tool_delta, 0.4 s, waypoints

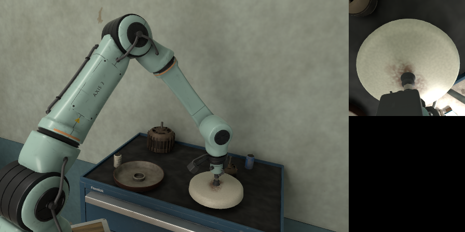R 181 513 803, 15 98 11, 70 -3 -71, 0. Camera 567, 3 34 94, 100 -8 0

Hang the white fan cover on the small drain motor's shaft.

R580480438499518495500
